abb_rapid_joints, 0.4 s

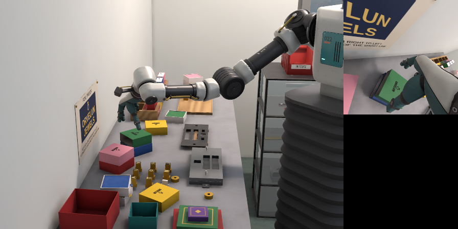R joints 47 19 48 -23 -88 72, 548 -521 122, -8 0 -100, 5 -100 0, 96, tips 15 -12 123, 24 106 124, 7 106 125, -10 40 66, -21 39 59. Torso joints 387. Base. Camera 1365 892 738, -55 -76 -34, -81 58 0
MoveAbsJ [47.0,19.4,47.7,-23.3,-88.0,71.5], vmax, fine, tool0;
g_MoveTo 96.0;
Set_thumb [15.2,-12.4,122.9];
Set_index [24.1,105.6,124.3];
Set_middle [6.7,106.1,125.3];
Set_ring [-9.8,40.1,66.0];
Set_little [-21.1,39.4,59.3];
Set_torso [387.4];
Set_base [0.0,0.0,0.0];

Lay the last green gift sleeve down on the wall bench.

MoveAbsJ [47.1,18.5,39.2,-24.4,-80.3,75.7], vmax, fine, tool0;
Set_thumb [15.2,-12.5,123.1];
Set_index [24.1,105.8,124.6];
Set_middle [6.7,106.0,125.2];
Set_ring [-9.9,40.1,65.9];
Set_little [-20.8,39.4,59.3];
Set_base [0.0,-0.1,0.0];
